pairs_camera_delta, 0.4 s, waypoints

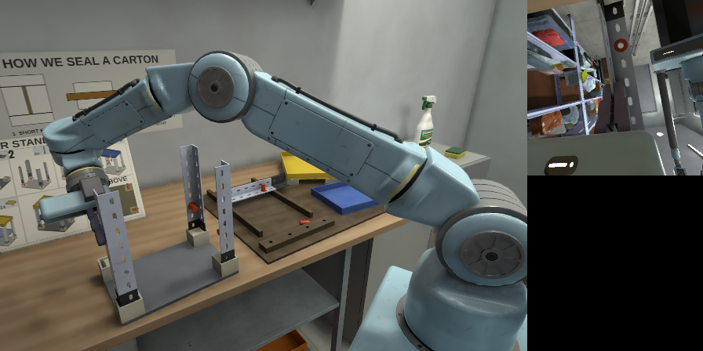R -269 103 555, 43 86 -26, 80 -23 55, 2. Base. Camera 480, -1 -93 -38

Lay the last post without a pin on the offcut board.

position x=-1 y=-7 z=-3 rotation rx=+0.1 ry=+0.0 rz=-0.1 grip=-2 | base forward=+0 left=+0 turn_left=+0.0
